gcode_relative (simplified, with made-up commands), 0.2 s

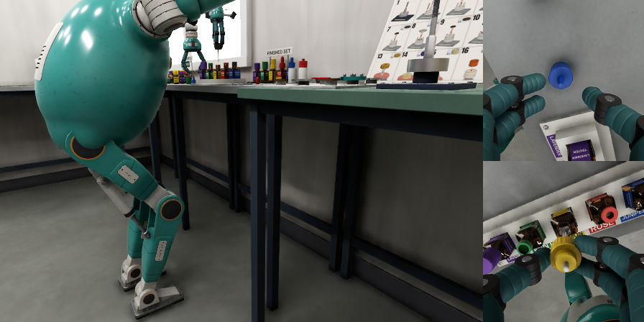R 402 0 1019, 0 0 -100, -31 -95 0, 17, tips 0 -18 145, 12 17 146, -12 16 146. L 408 242 926, 1 0 -100, 94 -34 1, 33, tips 0 26 145, 12 -24 146, -12 -24 147. Base. Camera -270 -1100 883, 56 78 -28, 81 -58 -2

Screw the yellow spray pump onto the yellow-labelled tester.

T1 G91 G1 X0.0 Y0.0 Z0.0 A0.0 B0.0 C0.0 S2.3
